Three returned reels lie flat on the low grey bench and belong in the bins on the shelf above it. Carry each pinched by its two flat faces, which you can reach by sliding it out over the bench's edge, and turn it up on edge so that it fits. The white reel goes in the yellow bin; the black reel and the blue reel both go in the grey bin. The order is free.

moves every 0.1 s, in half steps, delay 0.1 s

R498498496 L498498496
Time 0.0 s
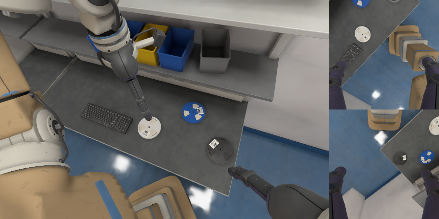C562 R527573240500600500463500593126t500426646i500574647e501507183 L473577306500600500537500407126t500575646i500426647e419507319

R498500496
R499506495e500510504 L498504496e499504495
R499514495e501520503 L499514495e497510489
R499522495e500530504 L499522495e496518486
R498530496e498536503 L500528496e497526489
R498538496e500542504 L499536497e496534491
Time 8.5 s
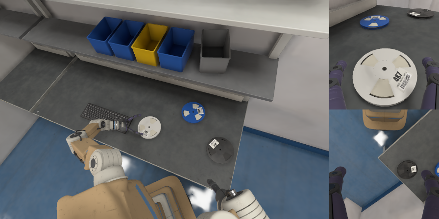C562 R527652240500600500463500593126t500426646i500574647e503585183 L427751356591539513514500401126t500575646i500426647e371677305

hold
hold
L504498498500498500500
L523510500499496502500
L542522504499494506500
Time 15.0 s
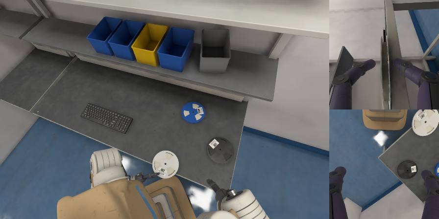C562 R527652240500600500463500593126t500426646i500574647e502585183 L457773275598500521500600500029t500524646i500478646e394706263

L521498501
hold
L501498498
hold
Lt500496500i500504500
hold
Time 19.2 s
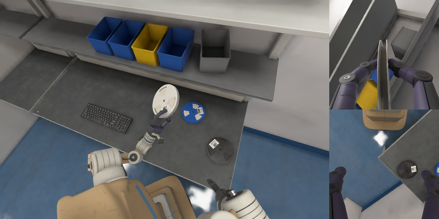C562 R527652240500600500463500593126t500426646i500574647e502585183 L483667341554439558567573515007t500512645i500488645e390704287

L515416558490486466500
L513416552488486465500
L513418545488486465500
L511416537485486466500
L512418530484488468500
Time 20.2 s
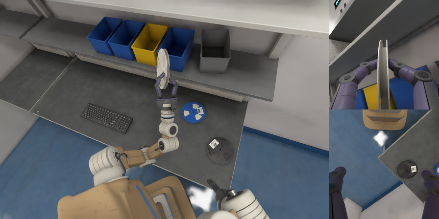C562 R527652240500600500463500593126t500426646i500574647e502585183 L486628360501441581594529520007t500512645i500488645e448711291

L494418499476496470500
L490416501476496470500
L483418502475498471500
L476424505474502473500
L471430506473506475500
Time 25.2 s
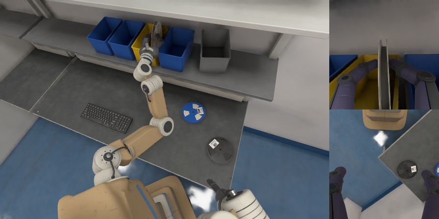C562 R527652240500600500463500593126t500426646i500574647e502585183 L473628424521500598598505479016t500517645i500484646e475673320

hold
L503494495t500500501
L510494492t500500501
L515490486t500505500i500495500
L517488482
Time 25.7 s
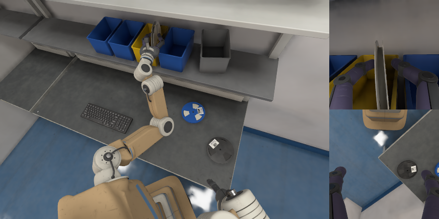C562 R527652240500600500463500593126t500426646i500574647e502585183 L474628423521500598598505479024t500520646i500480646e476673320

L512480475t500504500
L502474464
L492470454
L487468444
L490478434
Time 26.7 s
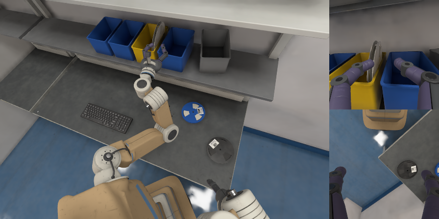C562 R527652240500600500463500593126t500426646i500574647e502585183 L479626396525496597597505475034t500526646i500475646e481678308

L550562432502510501500t500534500i500466500
L559566439499510502500t500537499i500462500
L563568444498512503500t500527499
L564570447498512503500t500513499i500485499
L563574449497514505500t500504500
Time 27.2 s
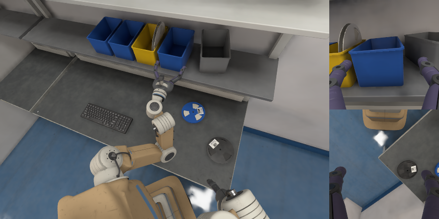C562 R527652240500600500463500593126t500426646i500574647e502585183 L492642381533496594594507467124t500571646i500431647e475695293

L559576451497516505500
L555578449496518507500
L551578449496518507500t500499500
L548578447494518506500
L544578445492520505500
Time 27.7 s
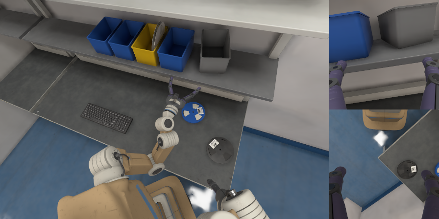C562 R527652240500600500463500593126t500426646i500574647e502585183 L508663369546501589588510454126t500575646i500426647e458709280

L541578443491522507500e434522482
L538580439492522509500e435520485
L534578439492522509500
L533578436490522508500
L531576435489522507500
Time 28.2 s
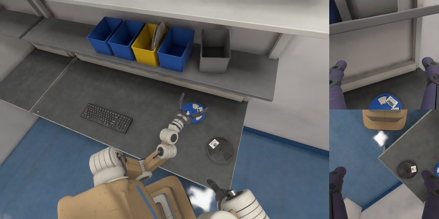C562 R527652240500600500463500593126t500426646i500574647e502585183 L520687352562512578577512437126t500574646i500426647e439715272

L531576432489522507500
L529576431490522508500
L527578430489522510500
L525576434488522509500
L525578434488522509500
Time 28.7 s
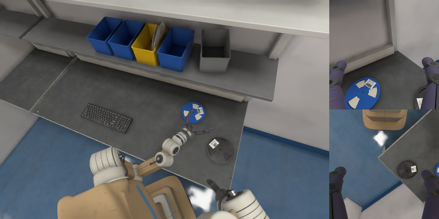C562 R527652240500600500463500593126t500426646i500574647e502585183 L528706336573523565564510424126t500574646i500426647e430715269

L526578432488522509500
L526576432488522509500
L530578434488522509500
L530580437488522509500
L532578445490520508500
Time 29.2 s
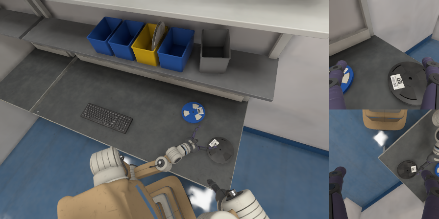C562 R527652240500600500463500593126t500426646i500574647e502585183 L535728318581535547548506412126t500574646i500426647e425715268

L537578450490518508500
L538570460490516508500e529500522
L537562468491514507500
L526542480494510506500
L513520487496506502500
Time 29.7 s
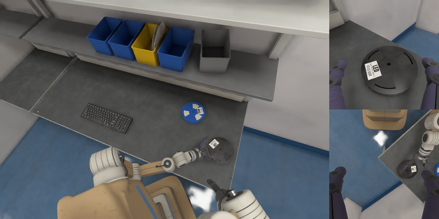C562 R527652240500600500463500593126t500426646i500574647e502585183 L545748307584544531534501406126t500574646i500426647e430715272

hold
hold
hold
hold
hold
L499498502
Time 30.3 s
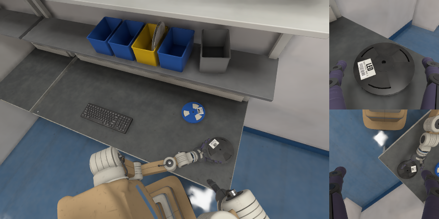C562 R527652240500600500463500593126t500426646i500574647e502585183 L547751305585545528532500405126t500574646i500426647e431715273

hold
L500496500
hold
hold
L522508506500502500500
L543520514500506500500
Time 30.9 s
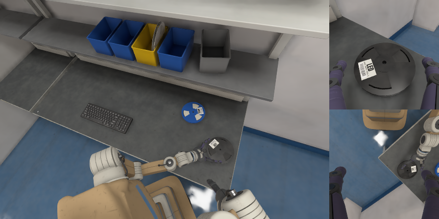C562 R527652240500600500463500593126t500426646i500574647e502585183 L547751306585545528532500405126t500574646i500426647e432715273

L553532517500506500500
L546538516500506500500
L535548511
L524554507
L512550503
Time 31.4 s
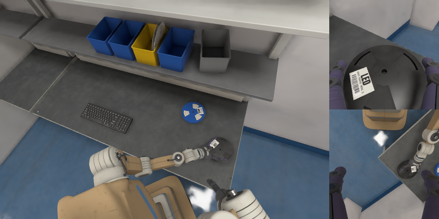C562 R527652240500600500463500593126t500426646i500574647e502585183 L559763310586545524527500404126t500574646i500426647e448712280

L504540500
L497524498
L490508497
L478508494501502503500
L466508491
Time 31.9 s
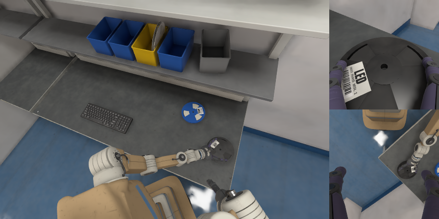C562 R527652240500600500463500593126t500426646i500574647e502585183 L560769310586544524527500404126t500575646i500426646e450712281

L451508489501502503500
L436508486
L421508484500502500500
L411508482e411512494
L403508483500504500500e405506495
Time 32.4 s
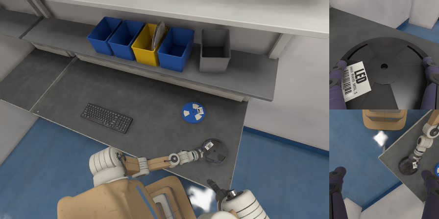C562 R527652240500600500463500593126t500426646i500574647e502585183 L546769308587542523526500403126t500575646i500426647e433715278

L397508481500504500500i500501500e403500492
L394508479500502500500e405494488
L397508479500502500500
L397508479500502500500
L396508480500504500500
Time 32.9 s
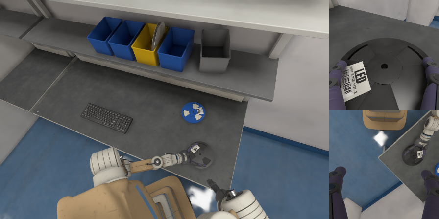C562 R527652240500600500463500593126t500426646i500574647e502585183 L521769303589540522524500403126t500575646i500426646e408713275

L396508480500504500500
L397508481500502500500i500501501
L396508480500502500500
L396508480500502500500
L396508480500502500500
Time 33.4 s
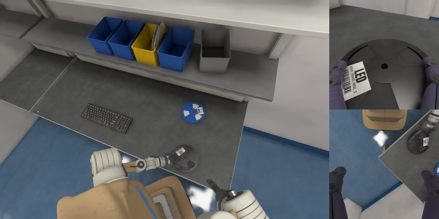C562 R527652240500600500463500593126t500426646i500574647e502585183 L499769299591537520521500402126t500575646i500426647e393707273

L397508481
L401508479499504502500
L408508478t500499501
L418508482499502502500
L426508484
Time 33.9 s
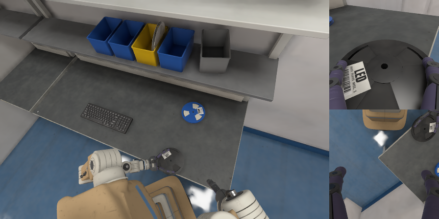C562 R527652240500600500463500593126t500426646i500574647e502585184 L473769295592535518519500402126t500575646i500426647e377695271

L438508487501502503500t500499500
L450504487501502503500
L466490491
L478476490t500494500i500506500
L489474475512502500500t500488500i500512500
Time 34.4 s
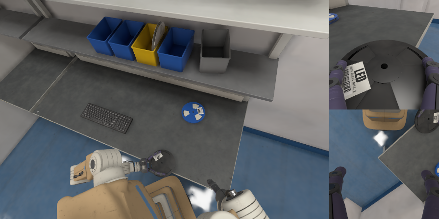C562 R527652240500600500463500593126t500426646i500574647e502585183 L460768292592535517518500402126t500574646i500427647e372690270

L490486454523502500500t500489499
L491500441531504499500t500491499i500510499
L489510440535504500500t500494500i500510500
L488512446538504499500t500495500i500511499
L486510452539504500500t500495500i500511500
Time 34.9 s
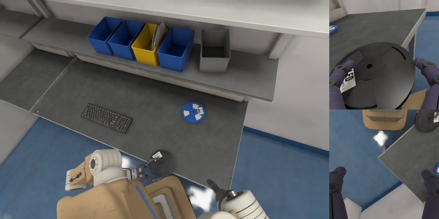C562 R527652240500600500463500593126t500426646i500574647e502585183 L458767280593530522515523404097t500558646i500444647e373690261

L485508459539504500500t500494500i500511500
L484508465538504502500t500493500i500512500
L485508470538504502500t500492500i500512500
L486506476540504503500t500492500i500512500
L485502477540504503500t500492500i500512500
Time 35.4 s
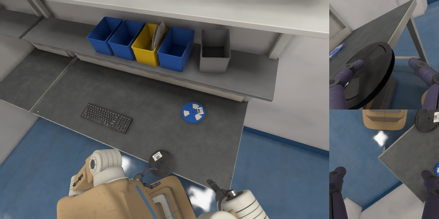C562 R527652240500600500463500593126t500426646i500574647e502585184 L454770272593522528512555417069t500548646i500462647e378693256

L482500483537504503500t500492500i500512500
L482502487537504503500t500492500i500510500
L482502492537502503500t500488500i500505500
L481502496540502503500t500488500i500504500
L482502499540502503500t500488500i500502500
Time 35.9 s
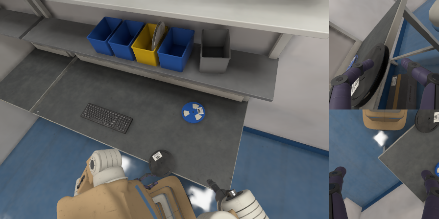C562 R527652240500600500463500593126t500426646i500574647e502585184 L450770268594515531508578438044t500535646i500475647e381696254

L483502502537504503500t500490497i500518494
L481502505537504503500t500496500i500501500
L482504508539502504500i500497501
L483504509537502503500
L484506511539504504500
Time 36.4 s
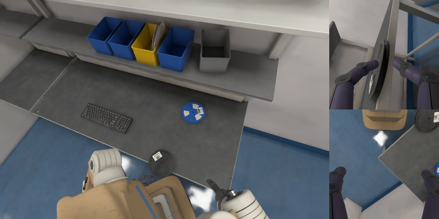C562 R527652240500600500463500593126t500426646i500574647e502585183 L445772270594507533503596472027t500523646i500480646e390702254

L490506517537504503500
L503504527531502502500
L518502532524502503500e528520519
L535500527513500501500e516510512
L545498517e506504506
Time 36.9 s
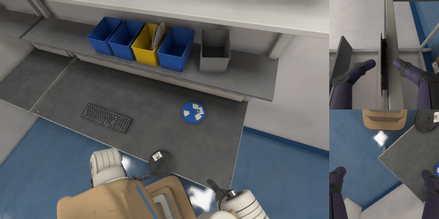C562 R527652240500600500463500593126t500426646i500574647e502585183 L446773276595501531500600499029t500523646i500478647e397707258

L547498511500500500500
L539498509
L521498503
hold
hold
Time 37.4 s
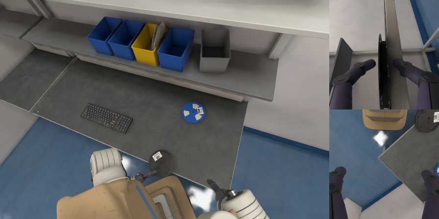C562 R527652240500600500463500593126t500426646i500574647e502585183 L455773279595500531500600500029t500523646i500478647e398707259

hold
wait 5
Lt500495500i500505500
hold
Lt500495500i500505500
Lt500495500i500505500
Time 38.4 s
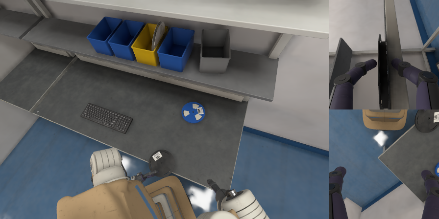C562 R527652240500600500463500593126t500426646i500574647e502585183 L455773279595500531500600500022t500520646i500481647e397707259

Lt500495500i500505500
Lt500495500i500505500
Lt500495500i500505500
Lt500499499i500502499
Lt500488494i500518491
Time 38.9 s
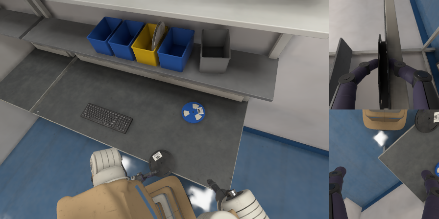C562 R527652240500600500463500593126t500426646i500574647e502585183 L455773279595500531500600500011t500513647i500486647e397707259

Lt500478488i500533481
Lt500471483i500541472
hold
L500488500
L501470503t500473484
L503450506
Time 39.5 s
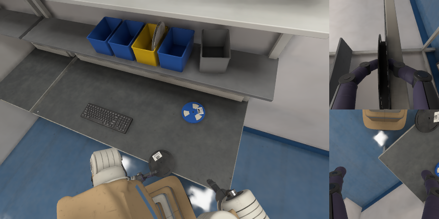C562 R527652240500600500463500593126t500426646i500574647e502585183 L455772279595500531500600500007t500511645i500488646e396707259

L507434511501500498500
L524428514501502494500
L549426515502506489500
L565424515501508487500
L569420520502508485500
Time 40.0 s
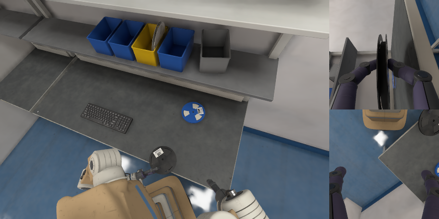C562 R527652240500600500463500593126t500426646i500574647e502585183 L461757282596498529503600500007t500511645i500488646e381698266

L567416523501506487500
L566414525500506488500
L564414526498506487500
L564412529496506486500e505498559
L563410530495504488500
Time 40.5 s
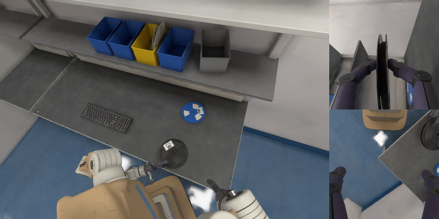C562 R527652240500600500463500593126t500426646i500574647e503585183 L480734289596486523515599498007t500511645i500488646e378696283

L561412531495504488500
L561412534494504487500
L560414536491504488500
L560412536491504488500
L560416536491502488500
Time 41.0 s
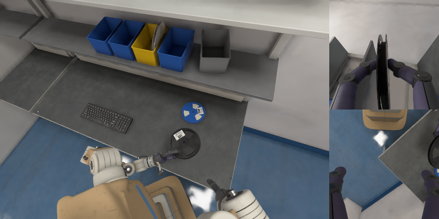C562 R527652240500600500463500593126t500426646i500574647e502585183 L497711299595478521524597490007t500511645i500488646e383697294

L559416537491502488500
L559416537491502488500
L561416538490502485500
L563418535490502485500
L563418535489502487500
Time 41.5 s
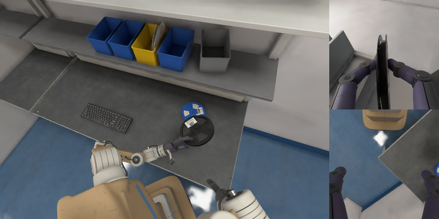C562 R527652240500600500463500593126t500426646i500574647e502585183 L512692308593470522534592482007t500511645i500488646e392701300

L562416532487502487500e572518531
L561412531487502487500
L561410527486500489500
L557408525484500491500
L555406521484498491500
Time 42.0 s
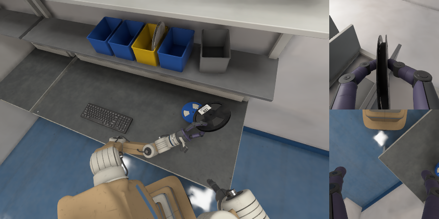C562 R527652240500600500463500593126t500426646i500574647e502585183 L530668318589462525545584469007t500511645i500488646e416707308

L552404519483498493500
L552400519481498493500
L548398517477498496500
L544394516474496496500
L537394512473494495500
